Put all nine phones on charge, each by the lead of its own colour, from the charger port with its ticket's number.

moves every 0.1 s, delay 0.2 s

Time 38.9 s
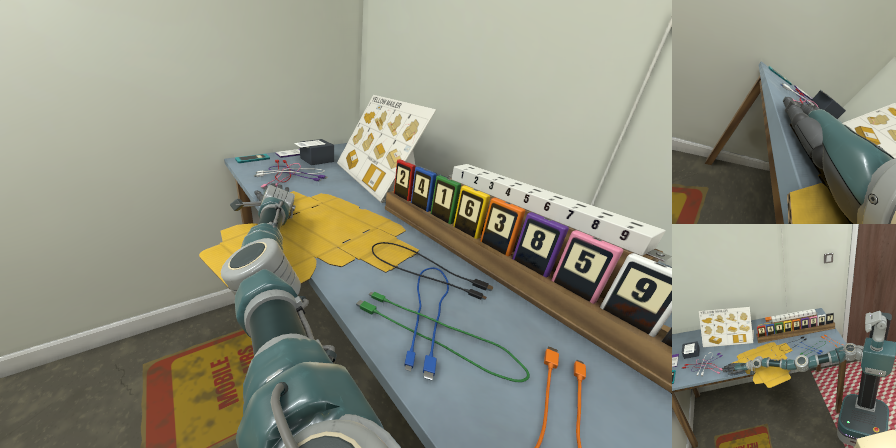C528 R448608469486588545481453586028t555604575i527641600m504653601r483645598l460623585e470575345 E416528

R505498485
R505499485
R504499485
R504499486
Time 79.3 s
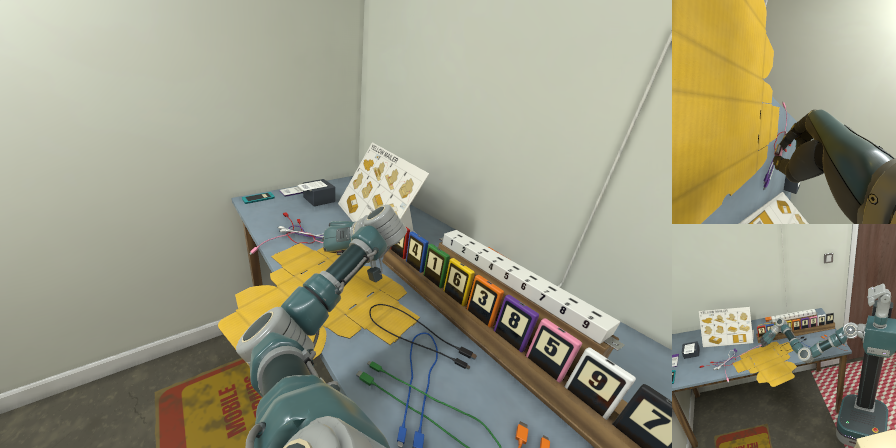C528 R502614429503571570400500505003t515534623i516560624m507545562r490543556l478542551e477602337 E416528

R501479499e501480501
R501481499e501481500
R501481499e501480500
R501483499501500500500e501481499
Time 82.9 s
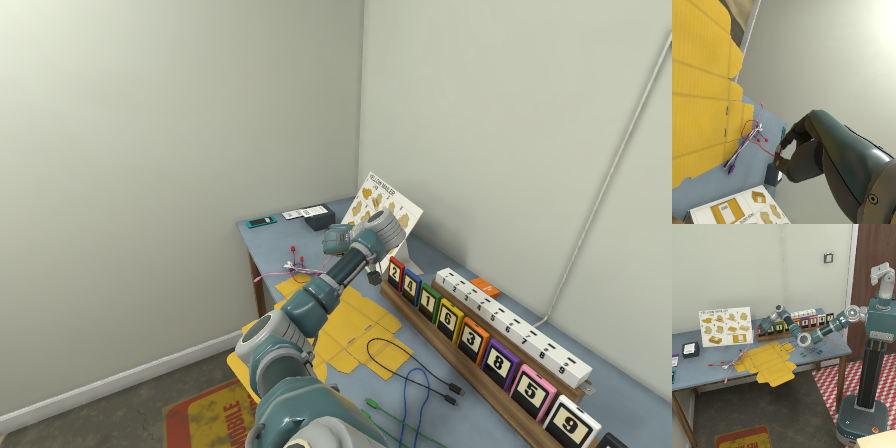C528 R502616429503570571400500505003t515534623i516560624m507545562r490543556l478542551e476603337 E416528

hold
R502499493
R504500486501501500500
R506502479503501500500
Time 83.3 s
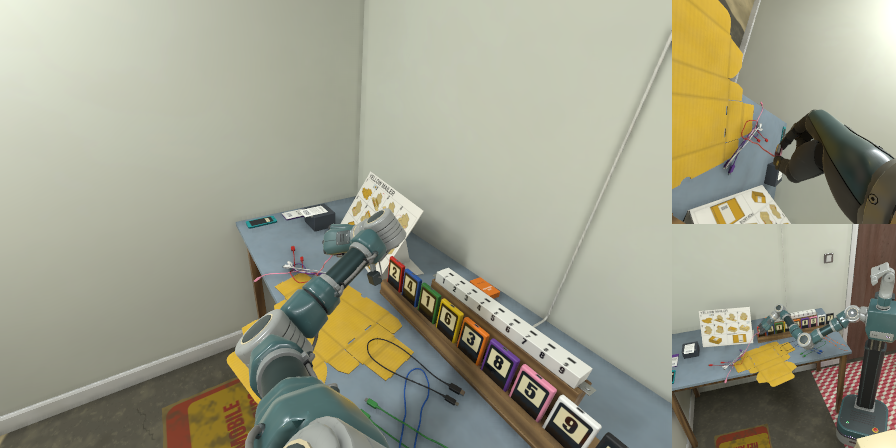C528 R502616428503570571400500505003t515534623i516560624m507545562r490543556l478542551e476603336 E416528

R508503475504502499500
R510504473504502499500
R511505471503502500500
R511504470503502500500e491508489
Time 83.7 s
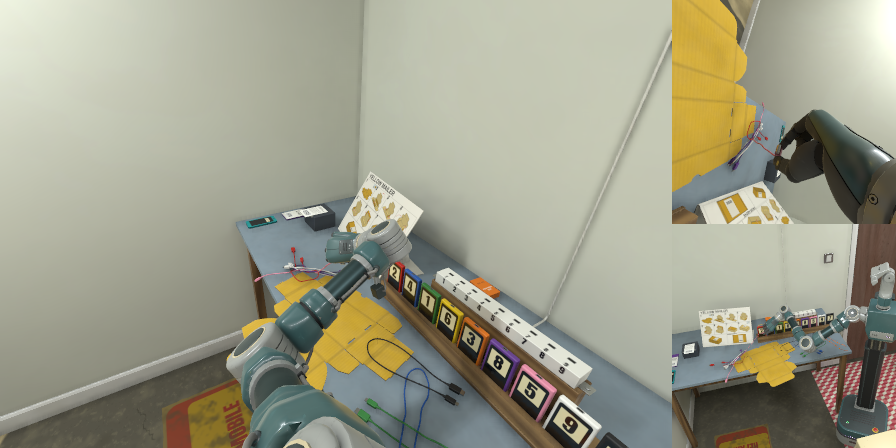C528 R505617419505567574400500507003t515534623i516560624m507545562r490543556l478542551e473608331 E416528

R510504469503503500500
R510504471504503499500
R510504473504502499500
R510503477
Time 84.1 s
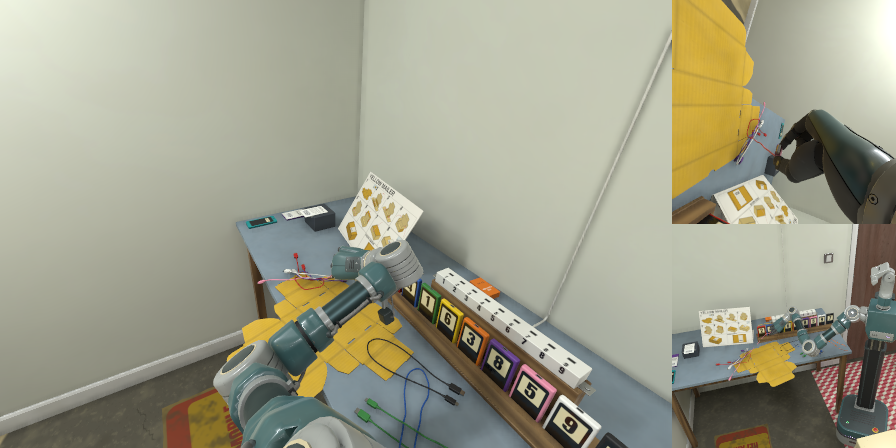C528 R509619407508563577401500511003t515534623i516560624m507545562r490543556l478542551e469612326 E416528

R508502481502501500500
R505501489
hold
hold
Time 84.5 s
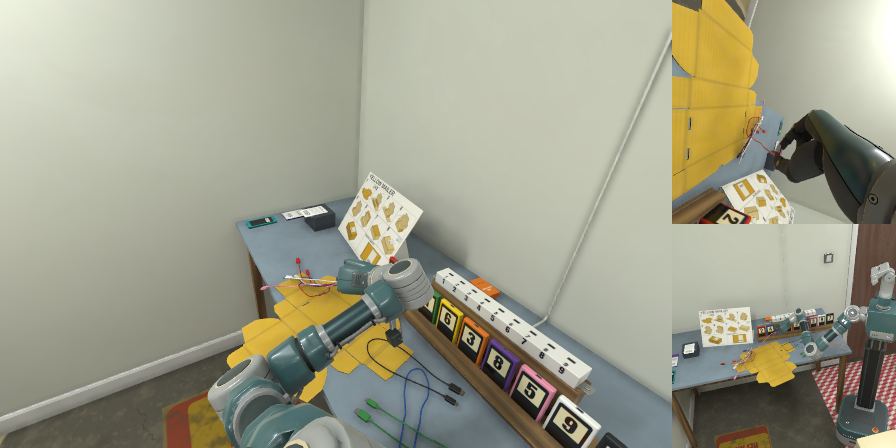C528 R512620400510560579401500512003t515534623i516560624m507545562r490543556l478542551e468615323 E416528

hold
hold
hold
hold
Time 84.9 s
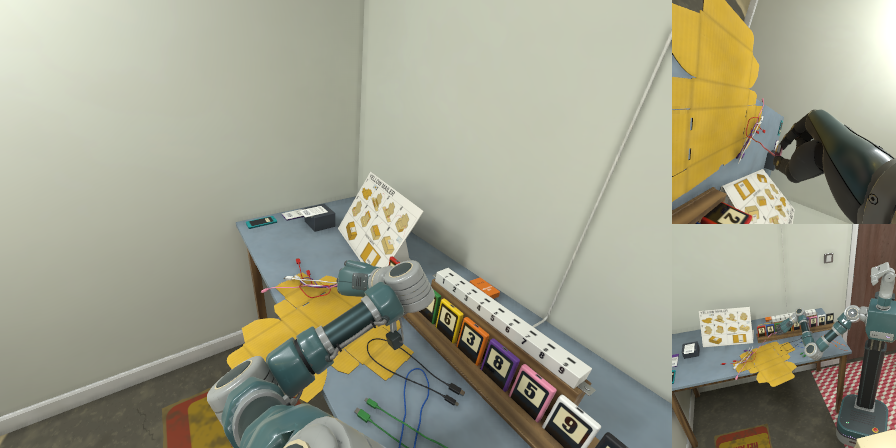C528 R512620400510560579401500512003t515534623i516560624m507545562r490543556l478542551e468615323 E416528

hold
hold
hold
hold
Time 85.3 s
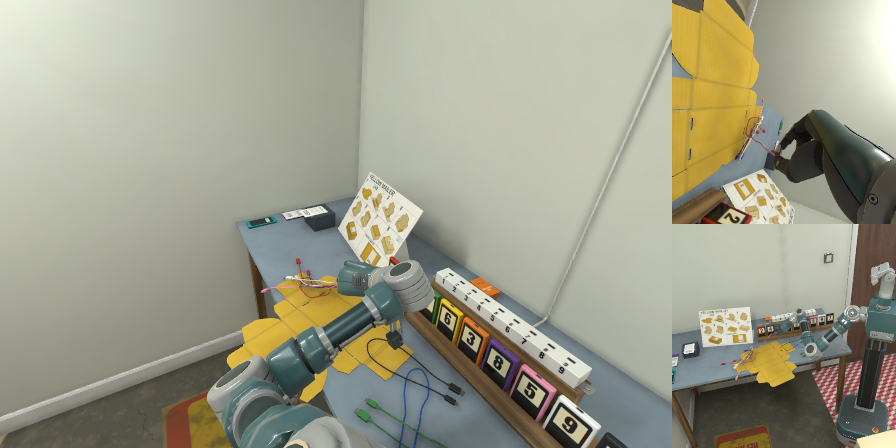C528 R512620400510560579401500512003t515534623i516560624m507545562r490543556l478542551e468615323 E416528

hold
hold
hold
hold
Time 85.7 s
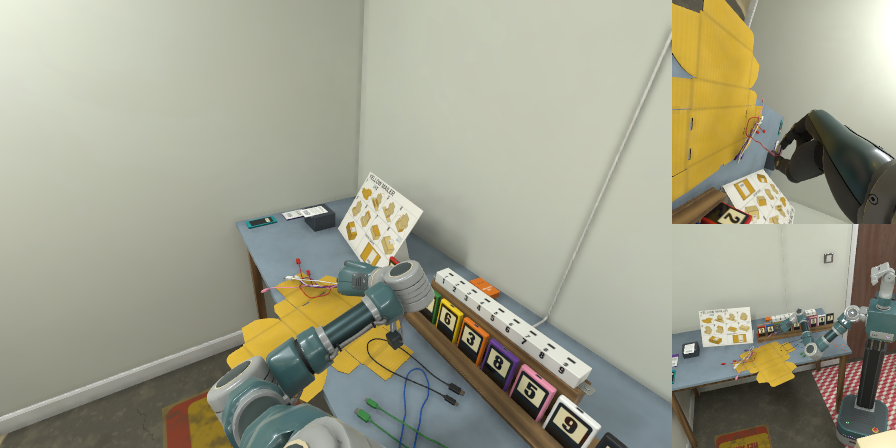C528 R512620400510560579401500512003t515534623i516560624m507545562r490543556l478542551e468615323 E416528

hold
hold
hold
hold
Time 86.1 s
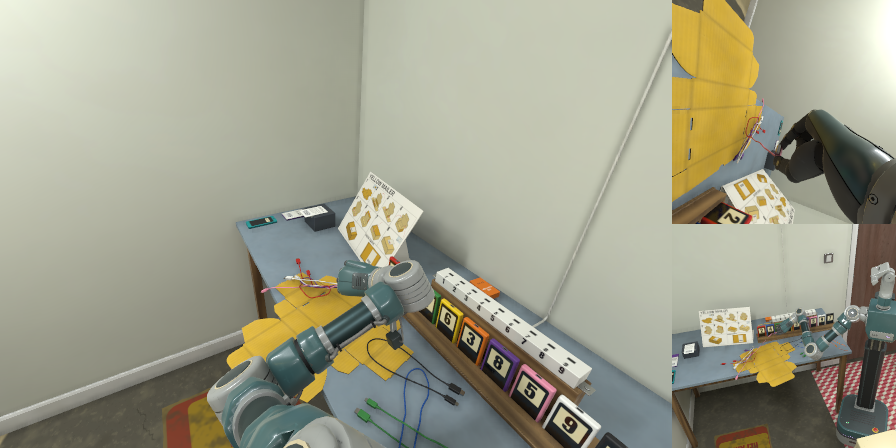C528 R512620400510560579401500512003t515534623i516560624m507545562r490543556l478542551e468615323 E416528

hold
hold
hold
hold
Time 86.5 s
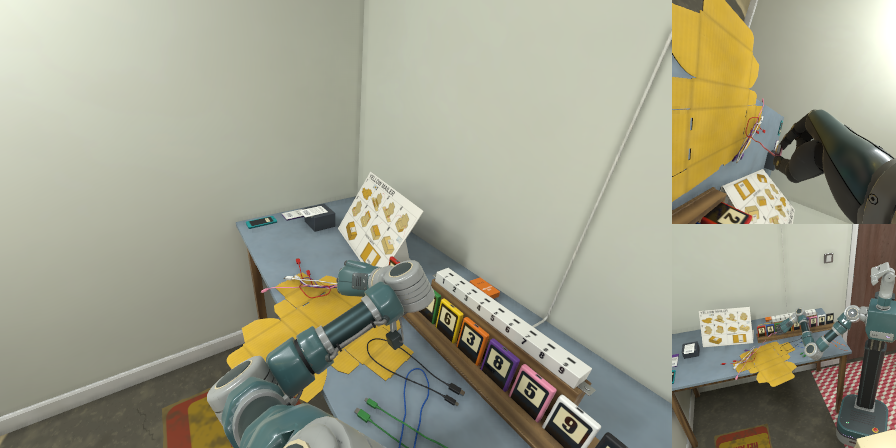C528 R512620400510560579401500512003t515534623i516560624m507545562r490543556l478542551e468615323 E416528

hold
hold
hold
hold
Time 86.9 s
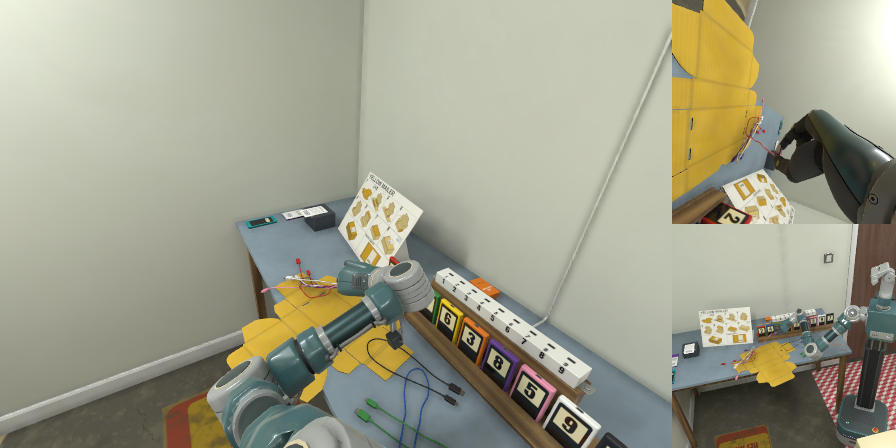C528 R512620400510560579401500512003t515534623i516560624m507545562r490543556l478542551e468615323 E416528

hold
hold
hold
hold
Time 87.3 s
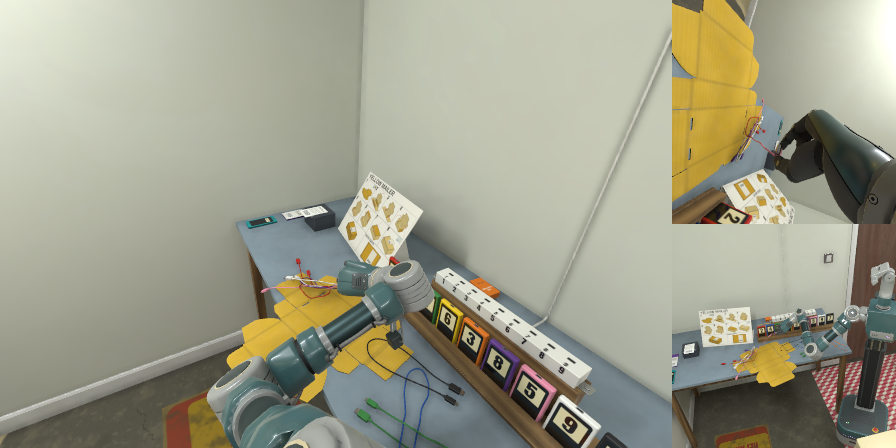C528 R512620400510560579401500512003t515534623i516560624m507545562r490543556l478542551e468615323 E416528

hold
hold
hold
B497503500
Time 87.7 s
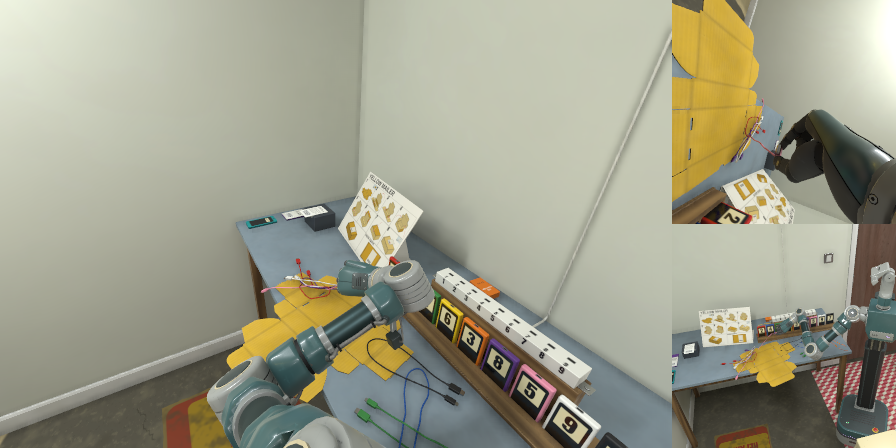C528 R512620400510560579401500512003t515534623i516560624m507545562r490543556l478542551e468615323 E416528

B489511500
B478523500
R503497495 B468534500
B462541500
B461542500
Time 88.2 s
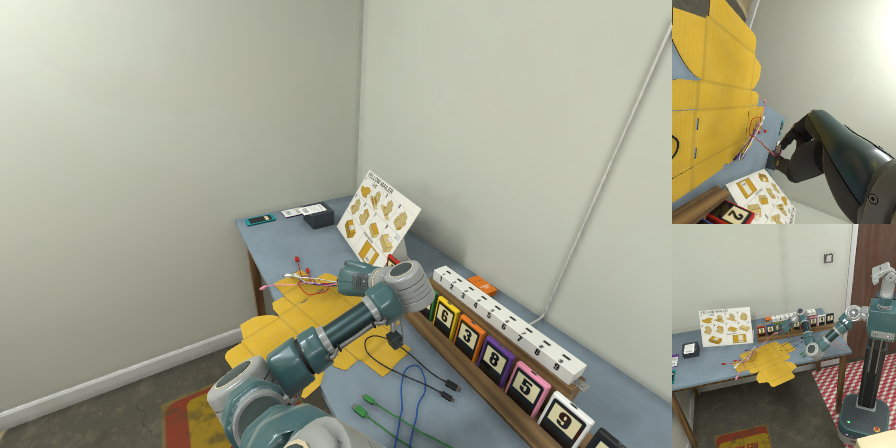C528 R513621399510561579401500512003t515534623i516560624m507545562r490543556l478542551e471615319 E416528

B464538500
B472530500
B483518500
hold
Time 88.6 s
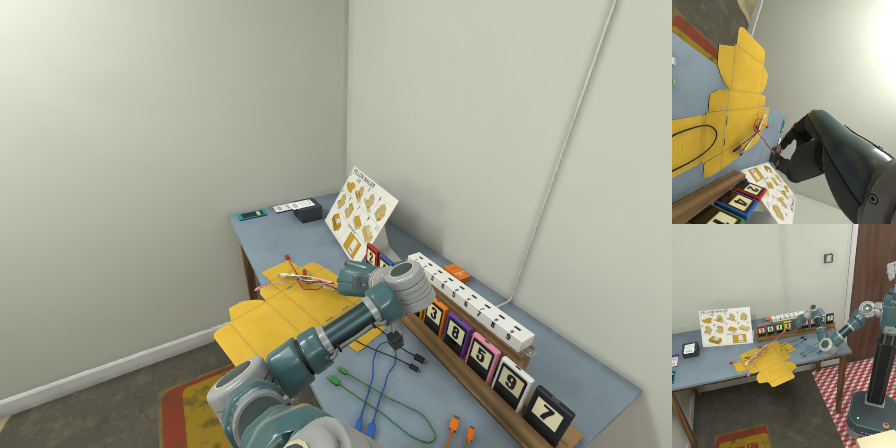C528 R512620400510560579401500512003t515534623i516560624m507545562r490543556l478542551e468615322 E416528

hold
hold
hold
hold
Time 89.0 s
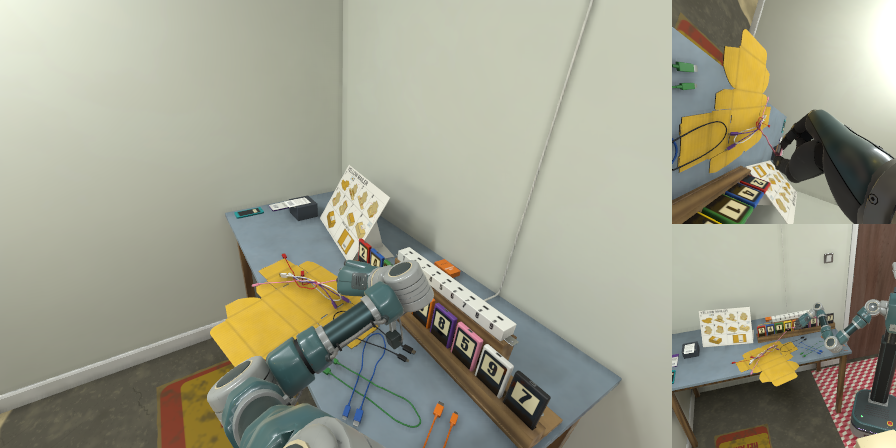C528 R512621401510560579401500512003t515534623i516560624m507545562r490543556l478542551e467615324 E416528

hold
hold
hold
hold
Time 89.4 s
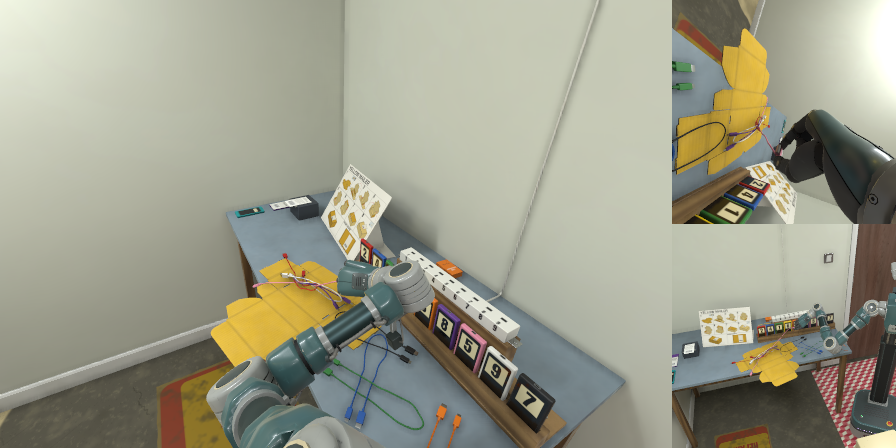C528 R512620400510560579401500512003t515534623i516560624m507545562r490543556l478542551e467615323 E416528

R492506503
R483513508
R472521513499500500500
R466527517498500500500e484501486
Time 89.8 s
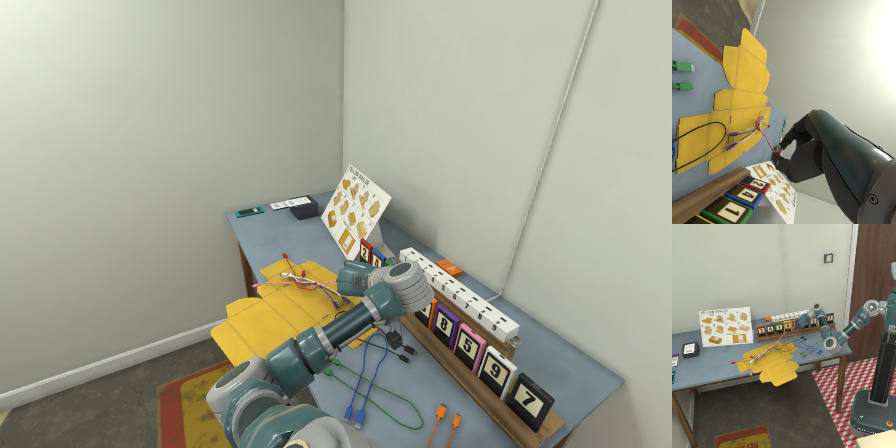C528 R510622401510560579401500512003t515534623i516560624m507545562r490543556l478542551e465616321 E416528

R460534520e482500485
R458540521499500501500e484501485
R459545519e489503485
R463547516e493504487
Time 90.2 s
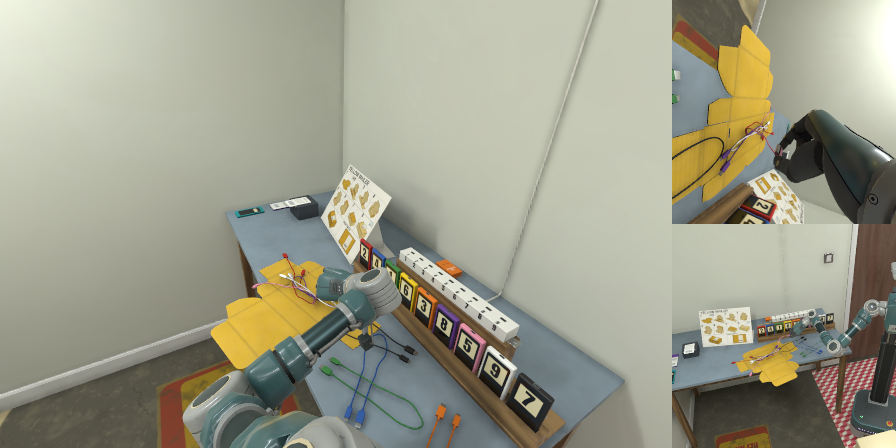C528 R498632407510562578401500512003t515534623i516560624m507545562r490543556l478542551e460616316 E416528

R469547511500500500500e497506490
R476544508e501507494
R484539505e505507496
R490533503e507506498
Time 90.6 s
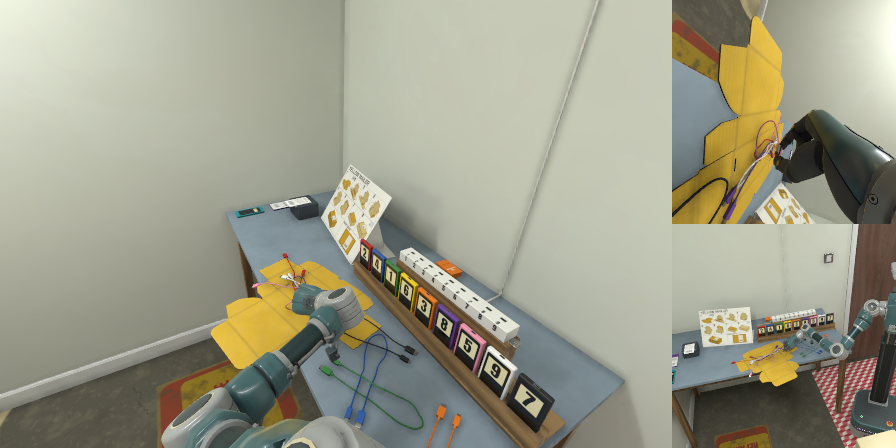C528 R480654415509563577401500512003t515534623i516560624m507545562r490543556l478542551e457618309 E416528

R495526501
R499519499e510509498
R501510498e509508498
hold
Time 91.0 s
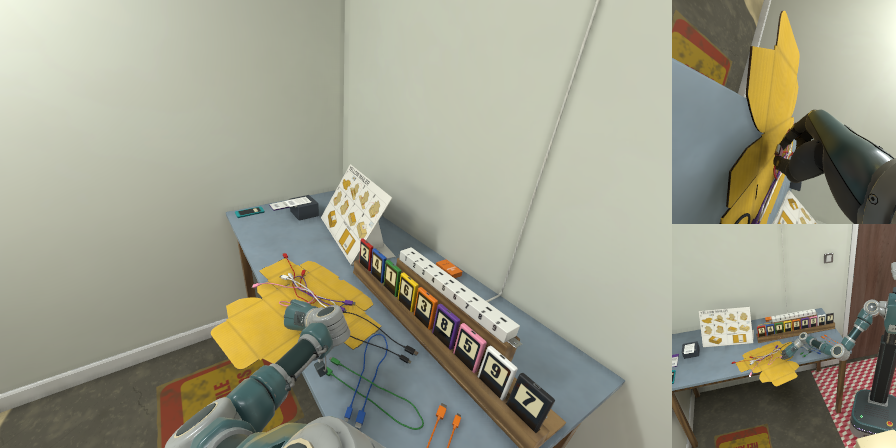C528 R476668416509563577401500512003t515534623i516560624m507545562r490543556l478542551e460621308 E416528

hold
hold
hold
hold
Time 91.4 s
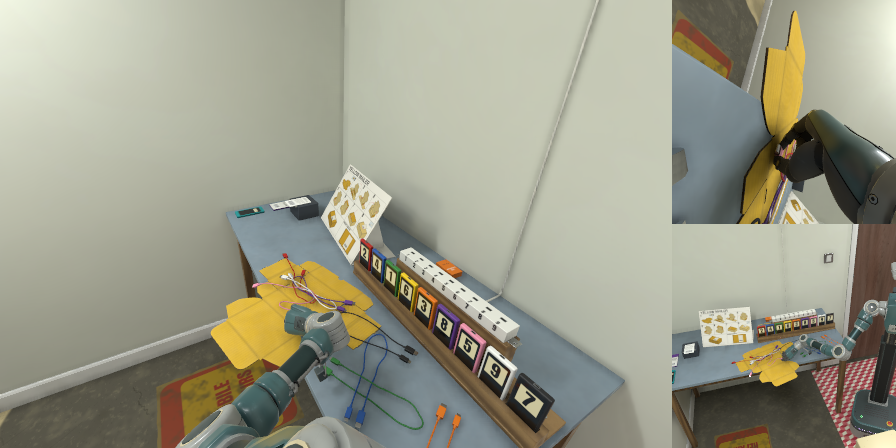C528 R476669416509563577401500512003t515534623i516560624m507545562r490543556l478542551e460622307 E416528

R500498500
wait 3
R501500499
R501501499t502515495i503483493
Rt501505498i501494498
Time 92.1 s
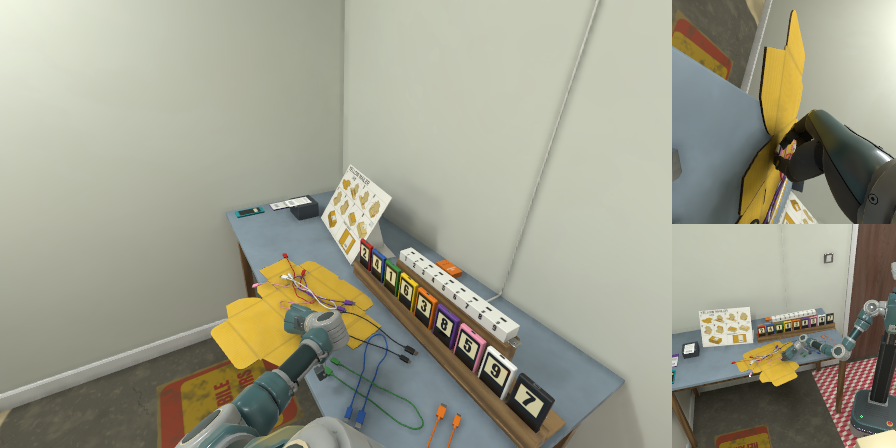C528 R476669417509563577401500512003t515534623i516560624m507545562r490543556l478542551e460622307 E416528

Rt500499500i500501500
Rt500499500i500501500
Rt500499500i500502500
Rt500499500i500503500
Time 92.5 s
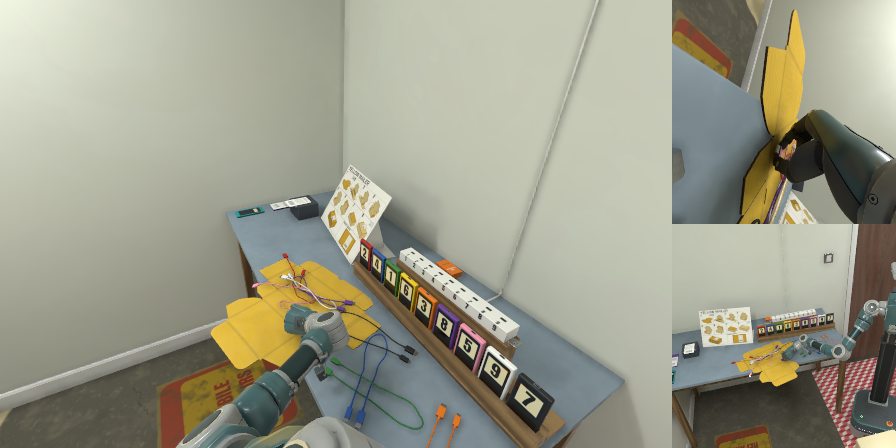C528 R476669417509563577401500512005t515532624i516561624m507545562r490543556l478542551e460622307 E416528

Rt500497499i500505500
Rt500497500
Rt500498500i500505501
hold
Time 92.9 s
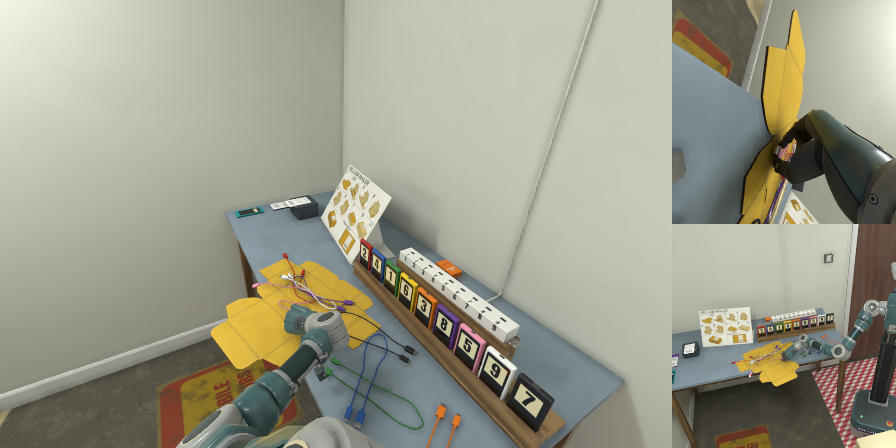C528 R476669417509563577401500512009t515530623i516563624m507545562r490543556l478542551e460622307 E416528

R501498499
R500489498
R500478496
R503465491497500500500t500499500i499499500m500499503r500499502l500499501e490491503
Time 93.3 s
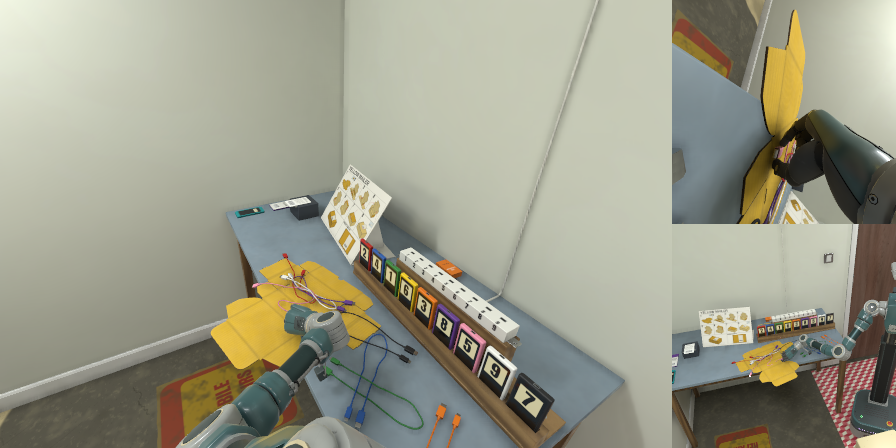C528 R476669417509563577401500512012t515528623i516566625m507545562r490543556l478542551e460622307 E416528

R505457486494500501500t500498500m500499507r500497503l501498505e488487506
R508450482490500502500t500498501i499500501m500498507r500498506l500499503e489484510
R509446479487500502500m500500506r500499504l501498505e492482514
R511444477486500502500t501499501i500501500m500500505l501499504e495481518
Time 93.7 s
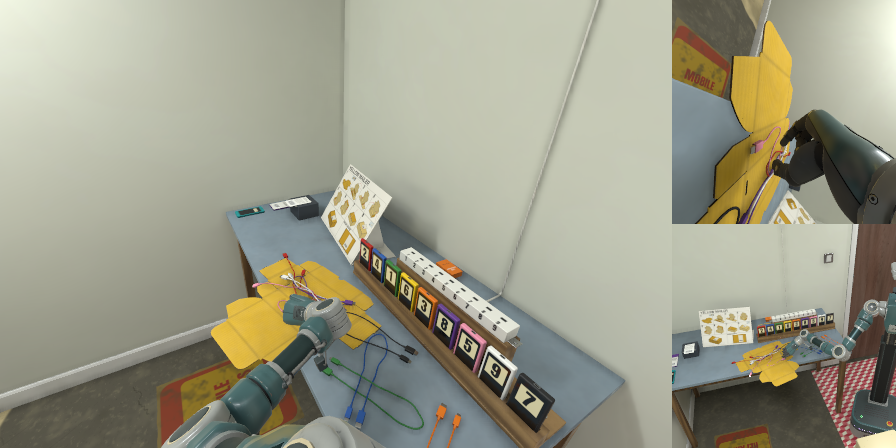C528 R477655412509567573401500512013t515527623i515567625m507543567r490541558l478541554e455618308 E416528

R511446476485500502500m500501503r500500502e498481521
R511451477486500502500m500500502r500500502e501482522
R510456480488500502500m500500502r500500502l500500502e503482521
R508463484490500501500r500500502
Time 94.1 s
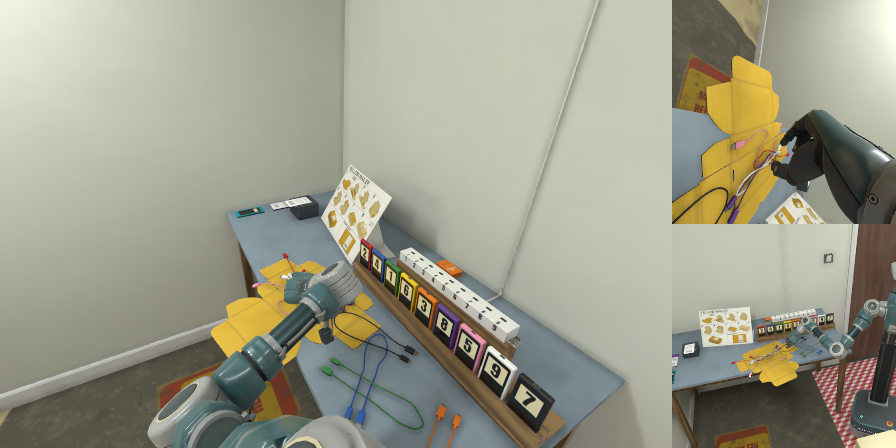C528 R481633402507581559401500512015t515526625i515568625m507543573r490540563l479539558e453610315 E416528

R506470487491500501500r500500502
R504483491r500500502
hold
hold
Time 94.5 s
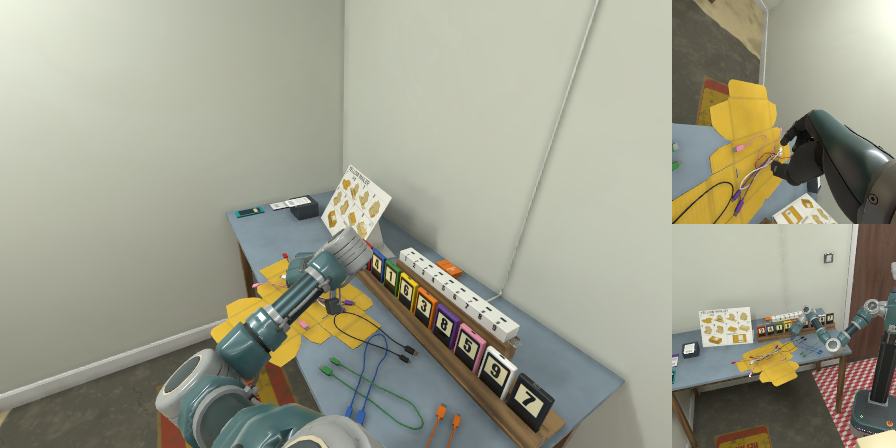C528 R484619396506588547401500512015t515526625i515568625m507543574r490540565l478539560e454605321 E416528

hold
R501499499
hold
Rt499496500i499506501
Rt499484502i499518502
Rt500472501i500529500
Rt501469498i501529497
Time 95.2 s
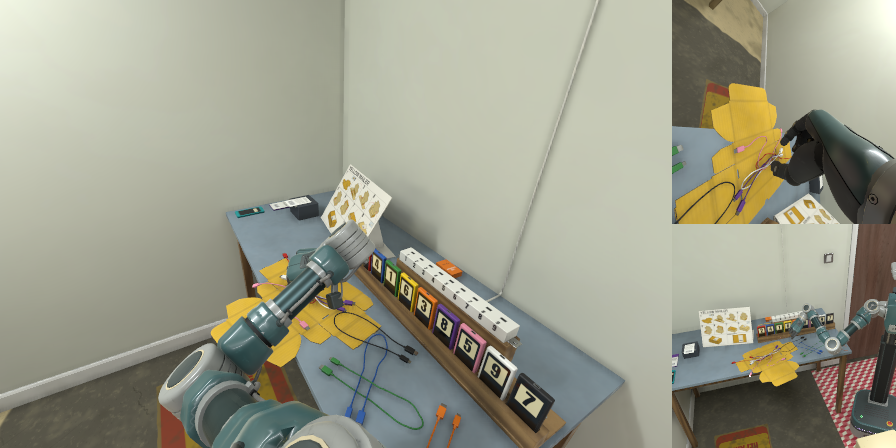C528 R484619395506588547401500512016t515525625i515570626m507543574r490540566l479539560e454605321 E416528

Rt501478496
hold
hold
Ri500501500
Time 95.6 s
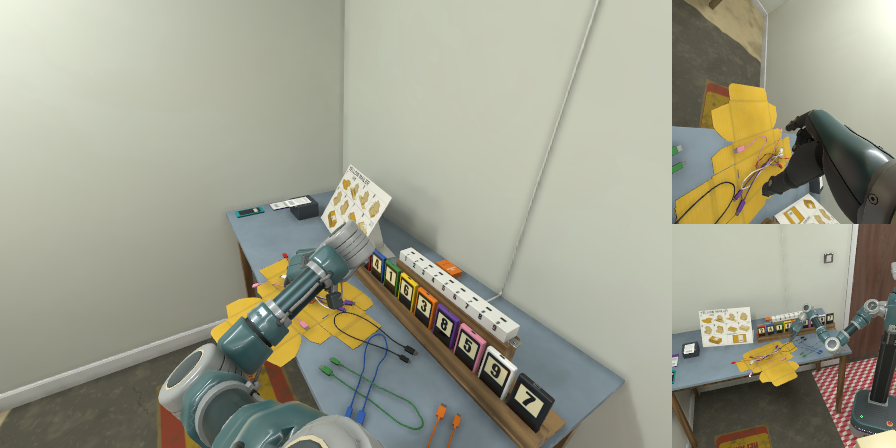C528 R484619396506588547401500512066t515492624i515603624m507543575r490540566l479539560e454605321 E416528

hold
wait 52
E499506
E498526
E497553
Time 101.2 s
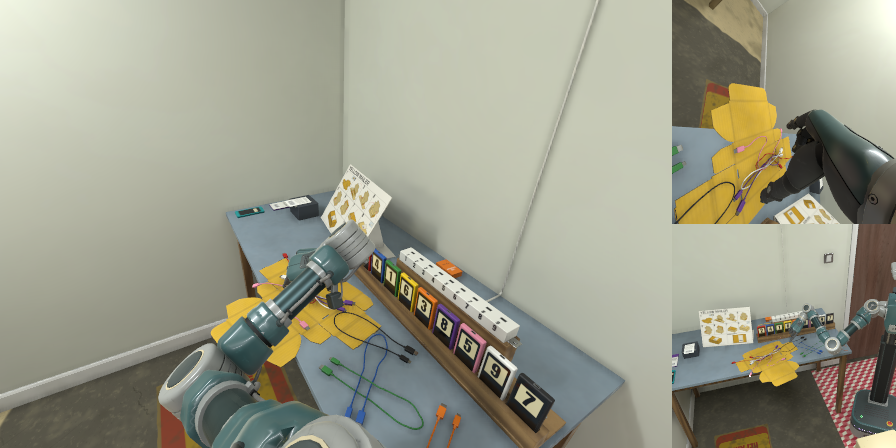C528 R484619396506588547401500512071t515488623i515606624m507543575r490540566l479539560e454605321 E416528

E496573
E497573
E498552
hold
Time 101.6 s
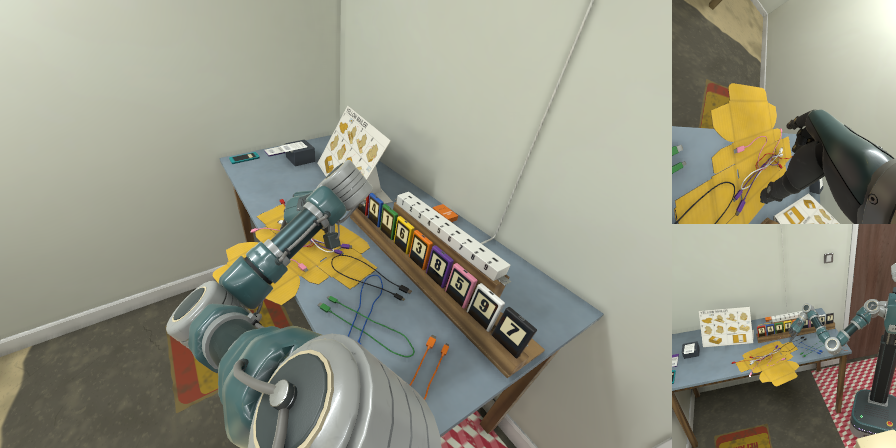C540 R482615397505588547401500511071t515488623i515606624m507543575r490540566l479539560e453601322 E415540

hold
hold
hold
hold
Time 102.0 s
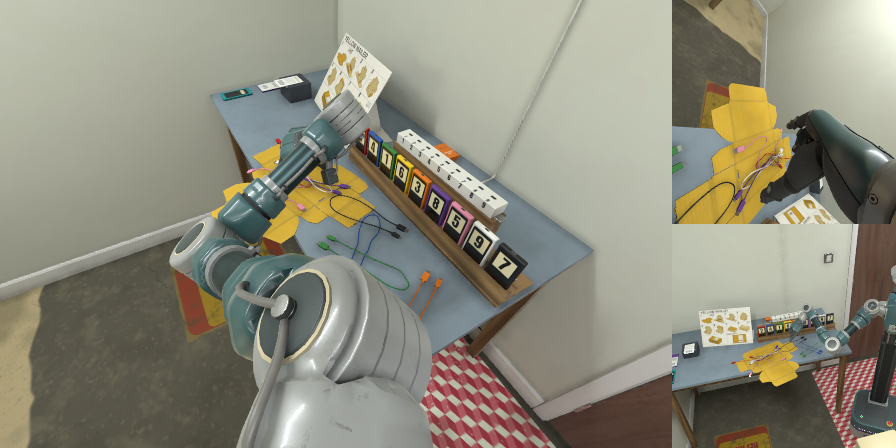C548 R481612399505588547401500510071t515488623i515606624m507543575r490540566l479539560e453598323 E415548

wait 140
R501497499t500502501
R501488499499500500500t500512502i500495502e493480509
R501477500497500501500t500516501i500489502e482453516
R500469500492500501500t500513498i500489501e481432522
R501468500488500501500t500509493i500488496e489429522
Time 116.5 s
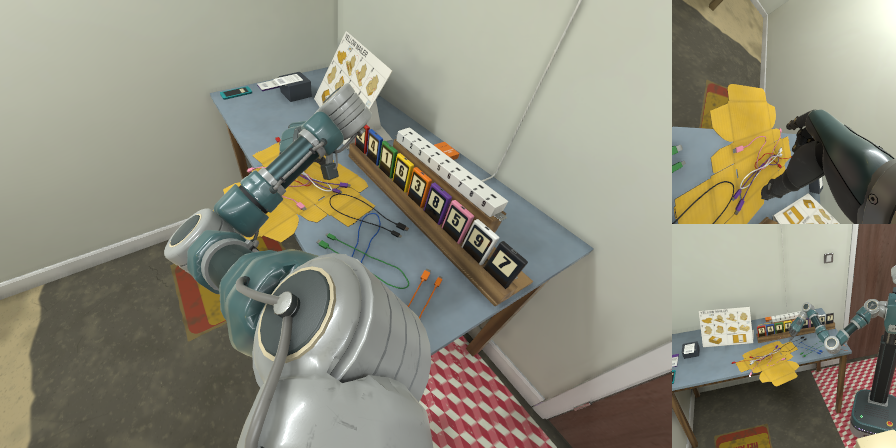C548 R481609399505589546401500510062t515495625i515602625m507543575r490540566l479539560e451596324 E415548

R502471500488500501500t500510487i500490491e497439518
R502476500490500501500t500510485i500488484e502455513
R502486500t501511489i501489486e504475508
R501494499498500500500t501512494i501490492
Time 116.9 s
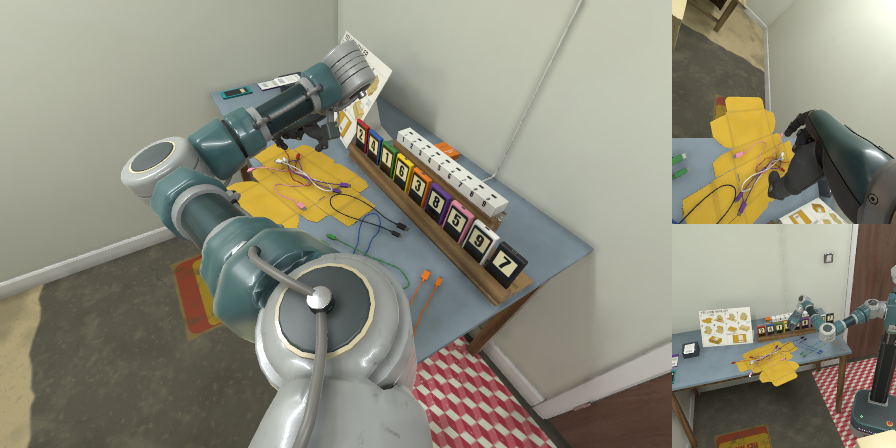C548 R481596399503595530401500510035t516513612i515582616m507543575r490540566l479539560e446564333 E415548

Ri501490498
Rt501510499i501489499
Ri501495500
Ri501495500
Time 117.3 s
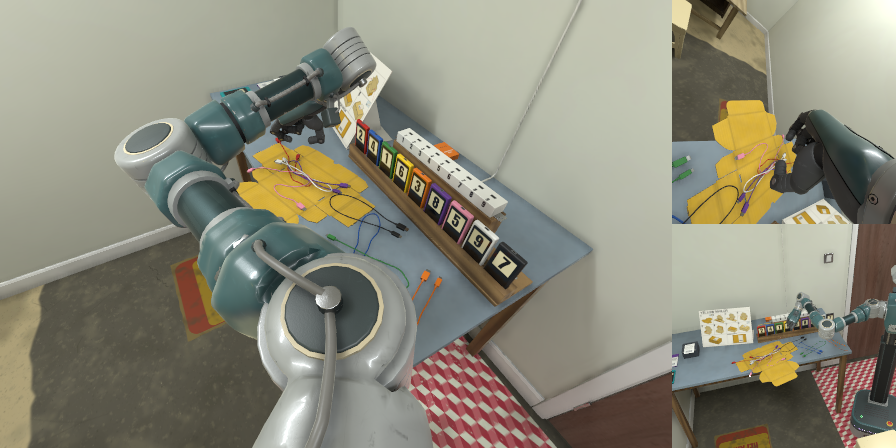C548 R481596399503596529401500510015t517525606i517569608m507543575r490540566l479539560e446563333 E415548

Rt500498500
R502500498t500498500i500497500
Rt500501500
R501500499t500499500i500499500
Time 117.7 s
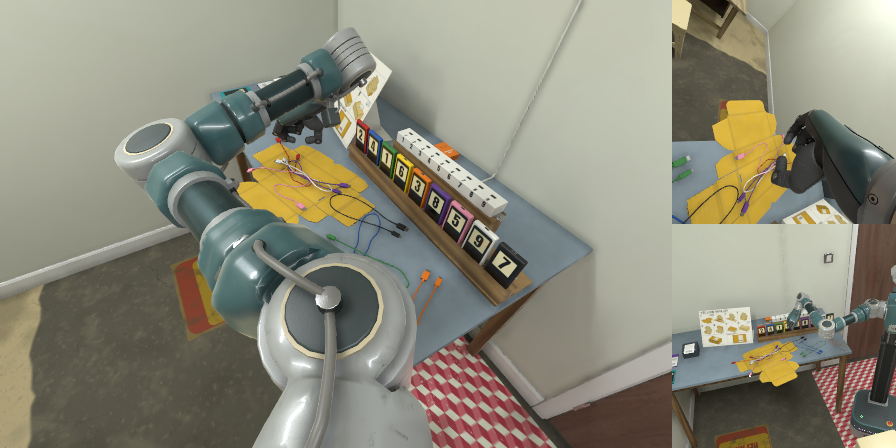C548 R481596399503596529401500510010t517528606i518564608m507543575r490540566l479539560e446563333 E415548

Rt500505498i501494497m500500498r500500498l500500498
Rt500501500i500499500m499500500r499500500l501500500
Rt501506498i501496498m500500498r500500499l500500499 B497499499
Rt500500501i499503501m500501501r500500501l500500501 B489497494
B475495488
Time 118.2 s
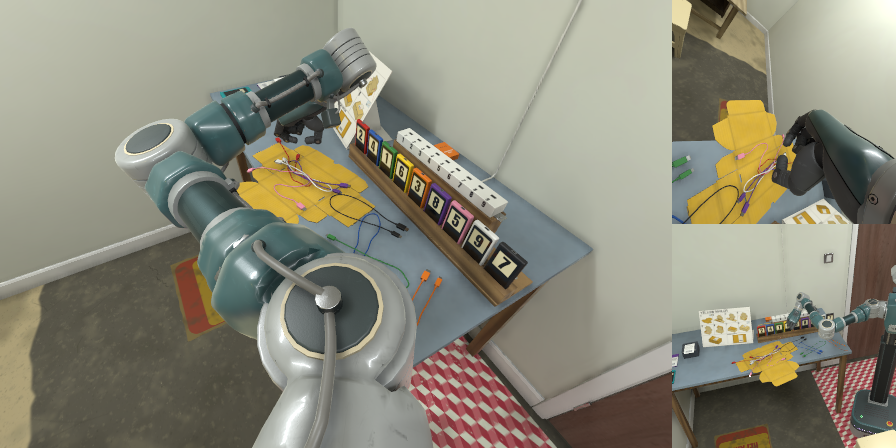C548 R481596399503596529401500510006t517531606i518561607m506543574r490540565l479539559e446563334 E415548

B462493481
B450491476
B443490472
B438490471
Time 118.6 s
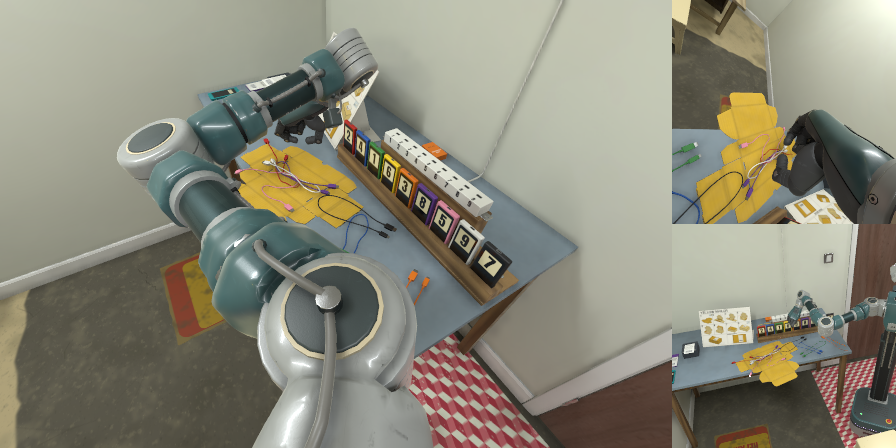C548 R483596399504596529401501510007t517531606i518563607m506544574r490540566l478539560e449563334 E415548

B438490471
B440490472
B446490473
B453491477
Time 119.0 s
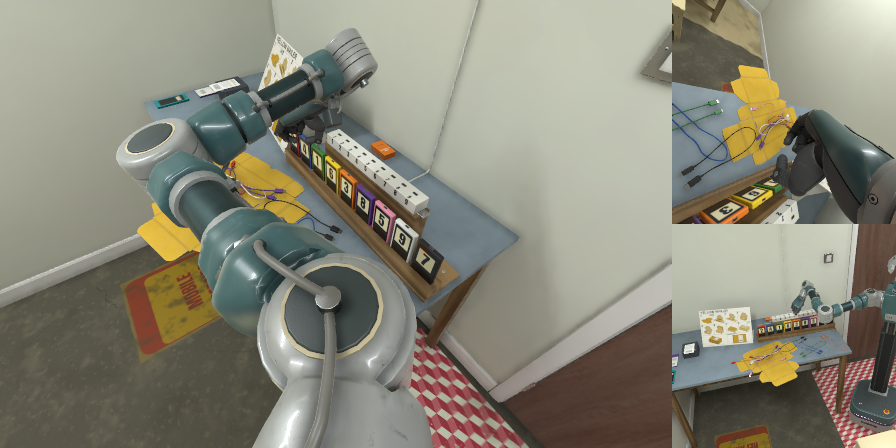C548 R482596399503596529401500510007t517531606i518563607m506544574r490540566l478539560e450563334 E415548

B463493482
B475496488
B489498494
hold
